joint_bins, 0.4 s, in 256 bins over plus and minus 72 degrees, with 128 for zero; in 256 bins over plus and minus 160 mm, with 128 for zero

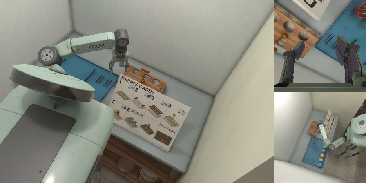R joints -52 111 67 108 66 103 89, 648 -49 234, 5 2 -100, -46 89 -1, 74. Torso joints 618. Base. Camera -225 -311 1219, 61 9 -79, 30 -94 13

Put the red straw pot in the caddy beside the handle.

106 126 123 150 125 124 102 157 128 128 128 128
